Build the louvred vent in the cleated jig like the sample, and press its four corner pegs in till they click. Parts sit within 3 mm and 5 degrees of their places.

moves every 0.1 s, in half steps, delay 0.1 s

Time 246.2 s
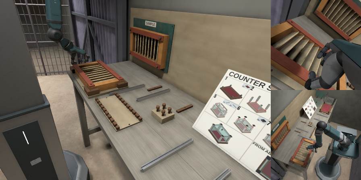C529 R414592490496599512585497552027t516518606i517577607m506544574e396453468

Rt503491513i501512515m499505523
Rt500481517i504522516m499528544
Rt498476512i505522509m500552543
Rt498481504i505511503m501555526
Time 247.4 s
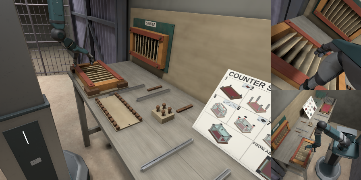C529 R419592493496599511585497552085t515496624i524593626m506598625e397453468

R594504536496502498500t500512500i500488500m500488500
R600506534496502498500t500512500i500488500m500488500
R603506532496502498500t500513500i500488500m500488500
R606504530496502498500t500511500i500488500m500488500
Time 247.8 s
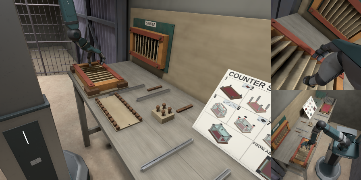C529 R439594501497600508586498551055t515511624i524579625m506583625e400456466

R606504526496502498500t500510500i500495500m500488500
R605504521496502498500t500508500i500495500m500495500
R606504518496502498500t500503500m500495500
R606504516496502498500t500503500
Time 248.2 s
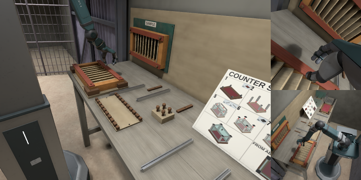C529 R462595506498600504587499550033t515523624i524570626m506571625e406463465

R609504512496502498500t500502499i500498499m500497499
R607504508496502498500t500502500i500499500m500499500
R600504506498504497500
R589504503498502497500
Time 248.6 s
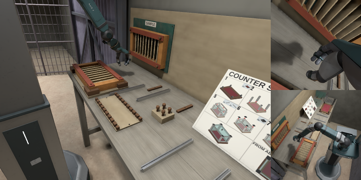C529 R484596509499600501588501548028t515525624i524568625m506568625e412473463

R568502501
R545502499499502498500
R523500499
hold
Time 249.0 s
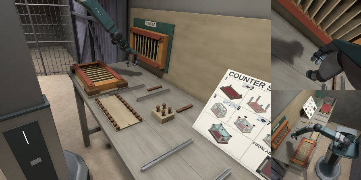C529 R497596509499600500588501547028t515525624i524568626m506568625e416484462

hold
hold
B497500496
B488500485
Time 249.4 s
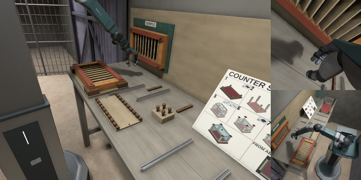C529 R497596509500600500588500547028t515525624i524568626m506568625e416484462

B475501468
R504500495 B462502453
R505500494 B452502443
B446503436
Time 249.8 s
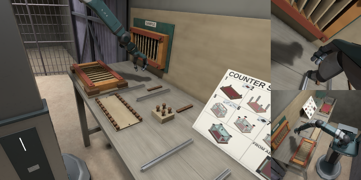C529 R515596482500600500593500537028t515525624i524568626m506568625e426484448

B443503430
R499500499 B444503430
B450503438
B458502446
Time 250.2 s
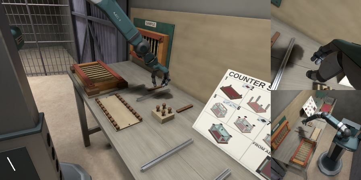C529 R538597428500600500598500517028t515525624i524568626m506568625e444484413

B468501460
R498498503 B481501477
R498498503
R498498506
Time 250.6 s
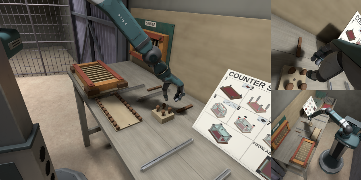C529 R546596399500600500600500507028t515525624i524568626m506568625e452484389

hold
hold
hold
hold
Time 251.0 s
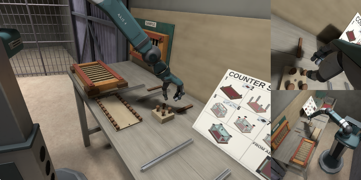C529 R545596400500600500600500508028t515525624i524568626m506568625e452484390

hold
hold
hold
R500514496
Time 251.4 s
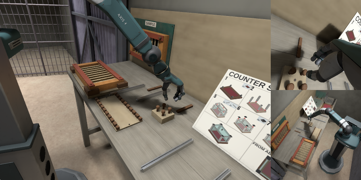C529 R545596400500600500600500507028t515525624i524568626m506568625e452484389

R499528494
R500540493500502500500
R501546491
R500542493
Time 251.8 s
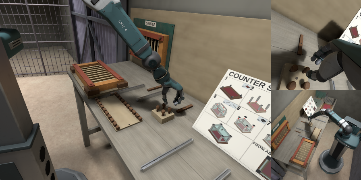C529 R546603399500600500600500507028t515525624i524568626m506568625e453488389

R499532497
R498522499
R500514500
R500508500
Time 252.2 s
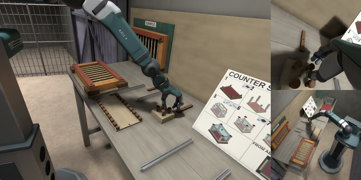C529 R545609398500600500600500507028t515525624i524568626m506568625e453495389

R500502500
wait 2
Rt500505500i500494500m500495500
hold
Rt500505500i500494500m500495500
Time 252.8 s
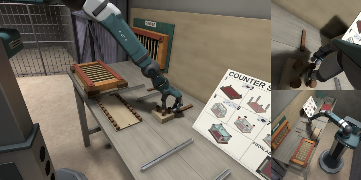C529 R545610398500600500600500507023t515528625i524565626m506566626e453496389

Rt500504500i500494500m500494500
Rt500504500i500494500m500495500
Rt500505500i500493500m500494500
Rt500500499i500499500m500494500
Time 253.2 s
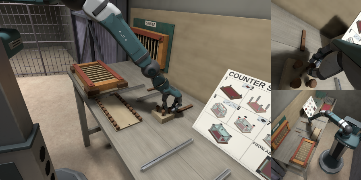C529 R545610398500600500600500507013t515531625i524559626m506559626e453496389

Rt500503499i499496499m500499499
Rt501511497i498494498m500497498
Rt502518495i498491497m500495497
R500498500m500494497
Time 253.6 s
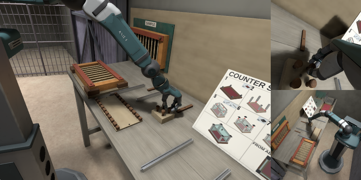C529 R545610398500600500600500507010t515532625i524557626m506558625e453496389

R500484500i498490497m499493497
R500466500t502516495i498490496
R500450500
R496442502
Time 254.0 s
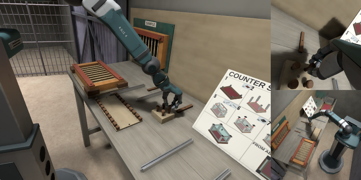C529 R545605398500600500600500507009t515533624i525557626m506557625e453493389

R482434512500498500500
R464432529500494500500
R439448546499492502500t503517495
R420470558499488502500t503519493i497489496m500493496
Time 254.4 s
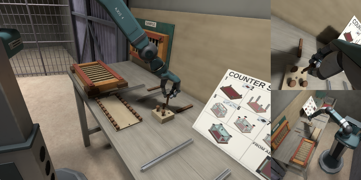C529 R540591402501600500600499509009t515533624i525557626m506557625e451478390

R409484563499488502500t503521493i497488496m500492496
R408486562500488500500t503522492i496488495m500491496
R404486557500488500500t503521492i496487495
R403484554499486502500
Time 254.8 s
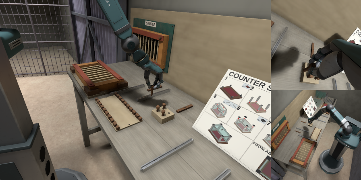C529 R522588415501600500598499518008t515534624i524557626m506557625e445464396

R402484553501486503500
R402486553501486503500
R404488560499484502500
R411488569499482502500
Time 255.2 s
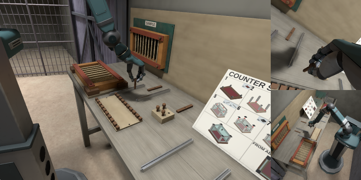C529 R501584425500600500596500528008t515534624i524557626m506557625e438454402

R420492580500480500500
R429494588500478500500
R436498596499476502500
R441498600499476502500
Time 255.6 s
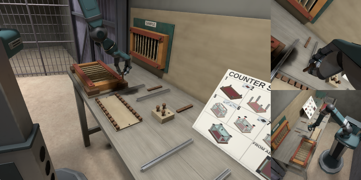C529 R485583442501600500590500543008t515534624i524557626m506557625e431449411

R439500599500476500500
R434500598500476500500
R429500595500476500500t503519493i497487495m500492496
R427498591500476500500t503521493i497486495m500491496
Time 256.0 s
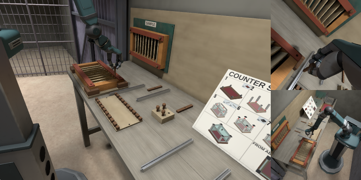C529 R472583462500600499581500559008t515534624i524557626m506557625e425448421

R423498586500476500500
R418498583500476500500
R413500580500476500500t503521492
R411500576500476500500
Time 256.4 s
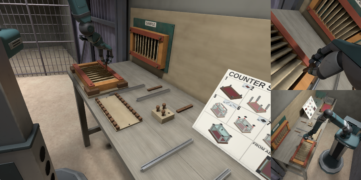C529 R456582479500600499569500573008t515534625i525557626m507557625e417448431

R409500572500476500500
R406500568500476500500
R403500566500476500500
R402502563500476500500
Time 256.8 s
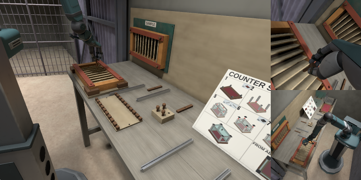C529 R437582493500600499554500584008t515534624i525557626m507557625e407448439

R402506563500476500500
R405510567502476501500
R409514572502478501500
R410518573500478500500
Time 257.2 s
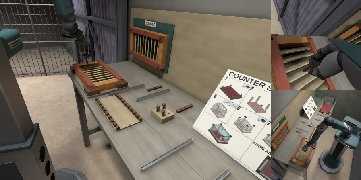C529 R418584507501600499539500592008t515534624i525557626m507557625e397450446

R412518574500478500500
R412520570500480500500
R417520563502482501500
R424518556502484501500
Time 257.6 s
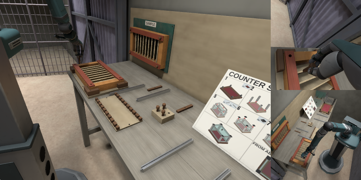C529 R400588522501600499524501597008t515534624i525557626m507557625e388456454

R440514542500488500500t504521492i496486494
R457510527500492500500t504518494i497488495m499492496
R477504514t504516495m499493497
R492500505500498500500t503515495i497489496m499494497
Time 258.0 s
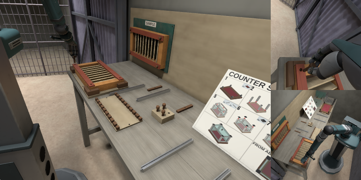C529 R389591529500600499516501599008t515534624i525557626m506557625e381461458

hold
hold
R498500499502500501500
R498504499
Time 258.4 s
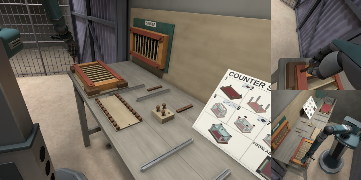C529 R389591530501600499515501599008t515534624i524557626m506557625e381461458

R500510500502502501500t503517494i497488495m500494497
R502512501
R502512501
R500510500t503518494
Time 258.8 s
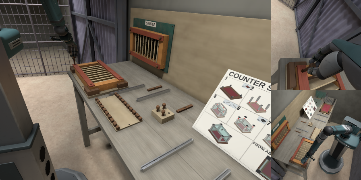C529 R389593530500600500516500599008t515533624i524557626m506557625e381463459

R500512500i497487495m500493497
R500512500t503519493
R502508501
R503504502502502501500
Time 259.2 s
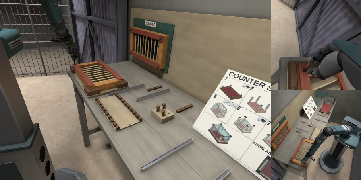C529 R389595530500600500516500599008t515534624i524557626m506557625e381465460

R504502500
R503502499
R500504500
R500508500
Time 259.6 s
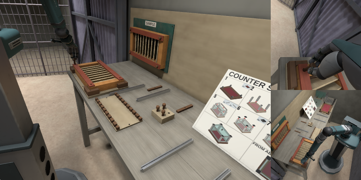C529 R389596530500600501517499598008t515534624i524557626m506557625e381465460

R500510500
R500512500
R500512500
R500512500
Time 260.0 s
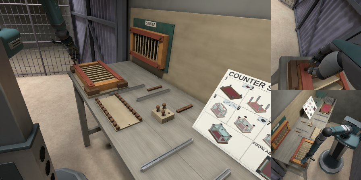C529 R389598530500600501517499598008t515534624i524557626m506557625e381467461

R501508498
Rt503520493i497486495
Rt503521492m500492496
Ri496486494
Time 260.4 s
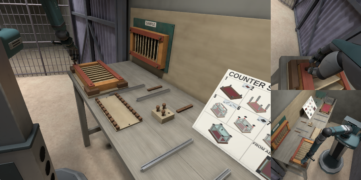C529 R389599530500600501517499598008t515534624i525557626m506557625e382468461

Rt502519494i496487495m500493497
Rt501509498i498494498m500497499
Rt500499500i501500500m500501500
Rt500498500i501503500m500503500
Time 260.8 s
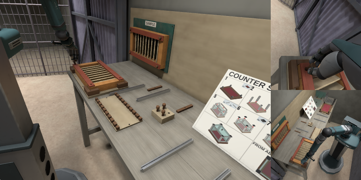C529 R389599530500600501517499598009t515533625i525557626m506557625e382468461

Rt500496500i500505500m500505500
Rt500491500i500513500m500511500
Ri499511499
R500500500t500497500i499506499m500506500
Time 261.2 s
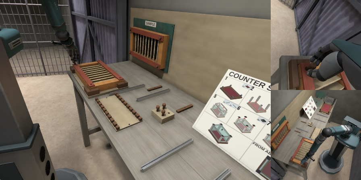C529 R389599530500600501517499598025t515526625i525567626m506565625e382468461

Ri499500499m500501500
hold
hold
R501486498
R504466498
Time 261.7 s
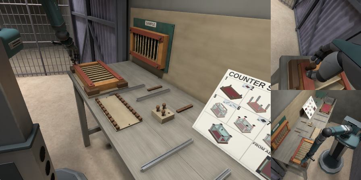C529 R389599530500600501517499598028t515525625i524569625m506568625e382468461

R525466483500504500500
R554480461500512500500
R576494442500518500500
R582500432500520500500
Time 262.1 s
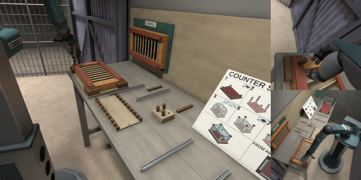C529 R397594524500600501523499597028t515525625i524569625m506568625e384463458

R584500428498520499500
R584502425498520499500
R586502429500522500500
R588502430500522500500
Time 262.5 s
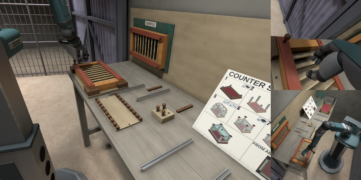C529 R414594509500600501537499593028t515525625i524569625m506568625e394459453

R591502433498522499500
R593502436498524499500
R595502437500524500500
R597502439500524500500
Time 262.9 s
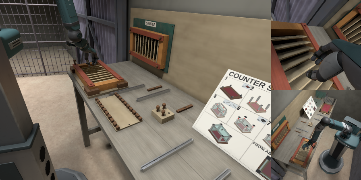C529 R432594496500600501552500585028t515525625i524569625m506568625e405458447

R595502437498524499500
R592502435498524499500
R589502429500524500500
R585502424500524500500
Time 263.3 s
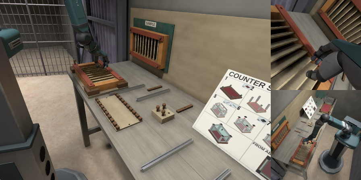C529 R451595483500600501567500575028t515525625i524569625m506568625e416458440

R580502420498524499500
R577502417498524499500
R574502414498524499500
R572502411500524500500
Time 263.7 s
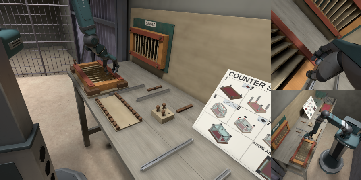C529 R468595467500600500579500562028t515525625i524569625m506568625e426458431

R567502407500524500500
R562502404498524499500
R562502407498522499500
R567500410498522499500
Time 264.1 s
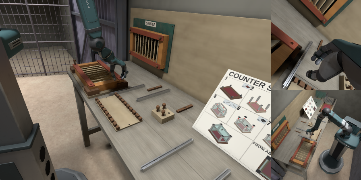C529 R481596448500600500588500547028t515525625i524569625m506568625e433459420

R576500418500522500500
R585502426500522500500
R593502436500518500500
R598500444498516499500
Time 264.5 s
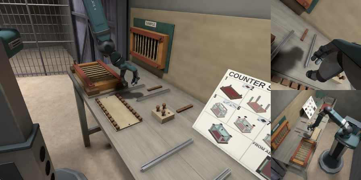C529 R497596432499600500595501532028t515525625i524569625m506568625e440461409

R599500450499514497500
R599502450499514497500
R596500447500512500500
R595500445500512500500
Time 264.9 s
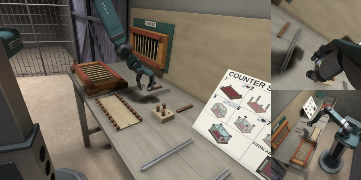C529 R518596422500600500597500522028t515525625i524569625m506568625e445468402

R588500445501512498500
R578500445501512498500
R561500454499508497500
R543500466498506499500
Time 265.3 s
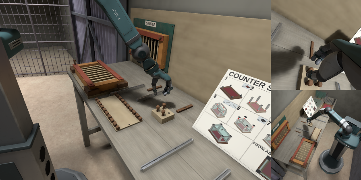C529 R536596411499600500599501514028t515525625i524569625m506568625e450477395

R525500480
hold
hold
hold
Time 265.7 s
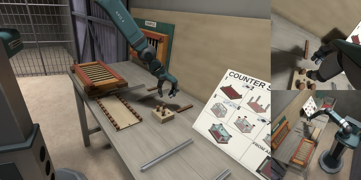C529 R540597407500600500599500512028t515525625i524569625m506568625e451481393

R498520499
R499542497
R498554496
R498550499
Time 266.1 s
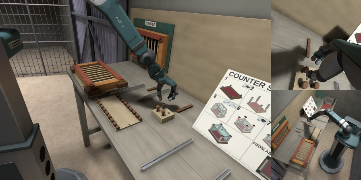C529 R540602407500600500599501512028t515525625i524569625m506568625e452484393

R498540499
R500526500
R500512500
hold
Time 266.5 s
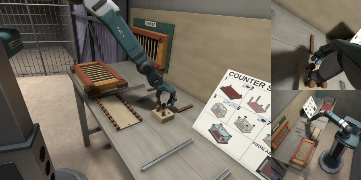C529 R540610407500600500599500512028t515525625i524569625m506568625e453492393

hold
Rt500506499i500496500m500495500
hold
Rt500505500i500496500m500495500
Rt500503500i500496500m500495500
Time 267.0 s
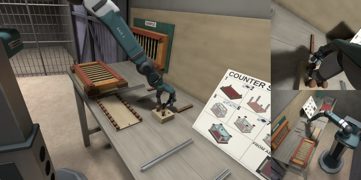C529 R540610407500600500599500512020t515530624i524566625m506564625e453492393

Rt500503500i500496500m500495500
Rt500504500i500496500m500495500
Ri500496500m500495500
Rt500499500i500496500m500499500
